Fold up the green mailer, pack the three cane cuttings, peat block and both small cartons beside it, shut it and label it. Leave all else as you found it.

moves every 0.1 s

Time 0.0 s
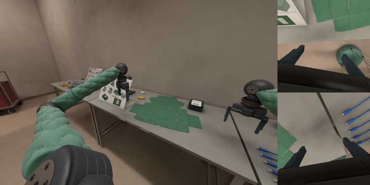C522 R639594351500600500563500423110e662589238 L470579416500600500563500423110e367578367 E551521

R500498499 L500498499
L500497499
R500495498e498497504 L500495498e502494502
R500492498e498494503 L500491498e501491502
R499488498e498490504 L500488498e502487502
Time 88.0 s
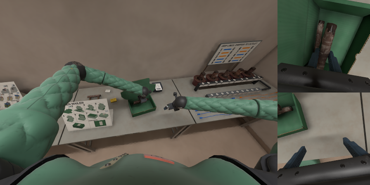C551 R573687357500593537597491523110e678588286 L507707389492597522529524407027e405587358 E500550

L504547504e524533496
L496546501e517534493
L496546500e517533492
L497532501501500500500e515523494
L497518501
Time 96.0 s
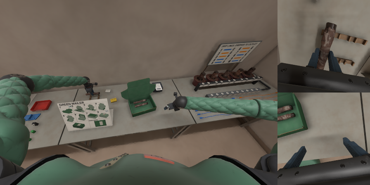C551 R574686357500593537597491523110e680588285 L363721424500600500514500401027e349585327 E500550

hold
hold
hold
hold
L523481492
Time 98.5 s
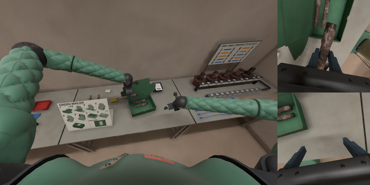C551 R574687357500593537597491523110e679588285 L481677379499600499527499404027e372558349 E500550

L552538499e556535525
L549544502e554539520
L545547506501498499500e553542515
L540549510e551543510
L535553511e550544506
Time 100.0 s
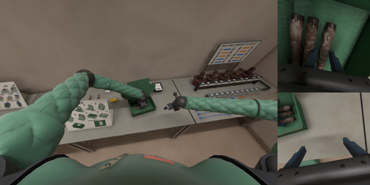C551 R573687357500593537597491523110e678588286 L509734386500600500530500405035e414600356 E500550

hold
hold
hold
L500499499
hold
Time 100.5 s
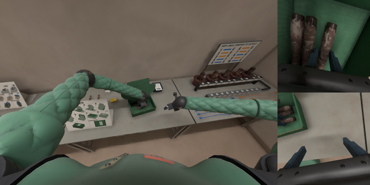C551 R573687357500593537597491523110e678588286 L509734386500600500530500405032e414600356 E500550

hold
hold
hold
L498498499
hold
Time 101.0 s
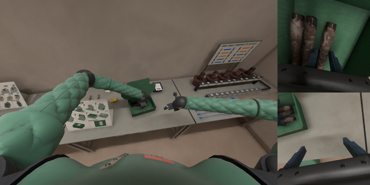C551 R573687357500593537597491523110e678588286 L509734386500600500530500405032e414600356 E500550

L498498498
hold
L499499499
hold
hold
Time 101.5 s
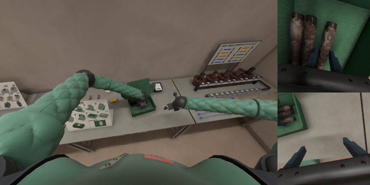C551 R573687357500593537597491523110e678588286 L509734386500600500530500405032e414600356 E500550

L499476499
L499456499e491476507
L499455500e493474507
L499466498e496483504
L499470499e497486503
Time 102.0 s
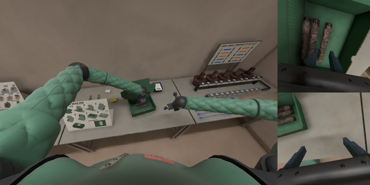C551 R573687357500593537597491523110e678588286 L509716386500600500530500405032e409589358 E500550

L496470497e495485503
L482463488e479478500
L467455478500501500500e461471495
L458451476e454468491
L454450477499501500500e453465488
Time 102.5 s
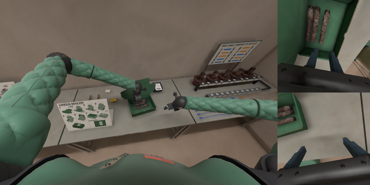C551 R573687357500593537597491524110e678588286 L494693378500600500529500404032e392573356 E500550

L452451483499501500500e452465484
L450452491e452468480
L449456499499501500500e456470478
L447459506499501501540
L443463513500501501540
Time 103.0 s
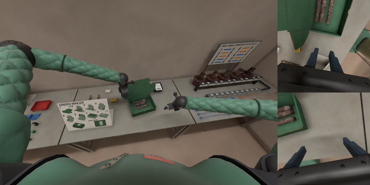C551 R574687357500593537597491523110e679588286 L467669377500600500527500404042e365554345 E500550

L441468518500502500540e459480470
L440475520499502500540e464486471
L438481522499501500538e470492473
L436488523500501500500e473496474
L437494523e475499475
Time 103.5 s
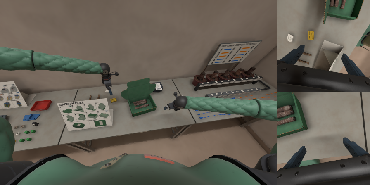C551 R574686357500593537597491523110e679588286 L435659390500600500524499403110e343546327 E500550

L436502520500501501500e479502478
L434509516500501501500e481508479
L435513512500501500500e484510481
L437517508500501500500e485510482
L437521505501501501500e487514483
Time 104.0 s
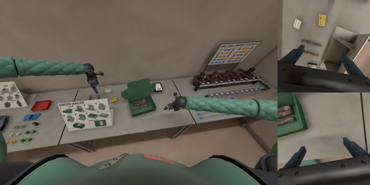C551 R574687357500593537597491523110e679588286 L399667397500600499522499403110e331550312 E500550

L437524501501501501500e490513486
L440528497e491513485
L441528496501501500500e493514489
L440531493500501500500e493515488
L442532491500501500500e495518491
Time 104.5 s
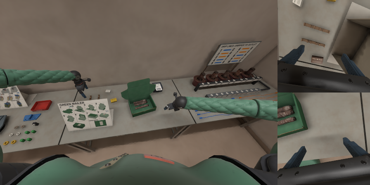C551 R574687358500593537597491523110e680588286 L366683396501600499521499402110e324556301 E500550

L444534489501501501500e497517494
L445534489501501501500e499518497
L446534488e501519500
L447537488500501500500e503521502
L448539489e506524506
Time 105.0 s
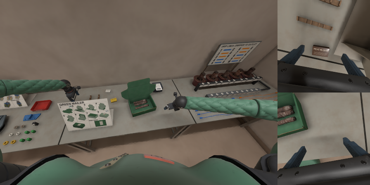C551 R574687358500593537597491523110e680588286 L336704391501600499519499402110e321564296 E500550

L451542490501501501500e509527511
L466549493
L480554496
L493534498
L500510499
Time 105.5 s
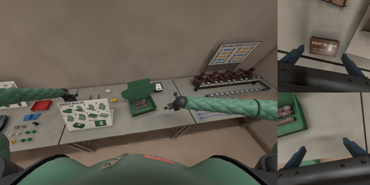C551 R575687358500593537597491523110e680588286 L322727388500600499518499402110e326579300 E500550

hold
hold
L501497498500500500500
hold
L503506499500498500500
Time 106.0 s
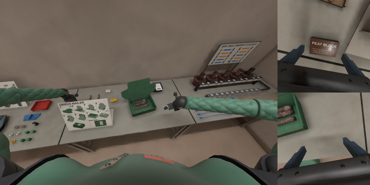C551 R574687358500593537597491523110e680588286 L322727389500600500518500402110e326579300 E500550

L505519499500494500500e514517515
L505521499500494500500e516518518
L503512500e512515512
L501504499500499501474
L501501498
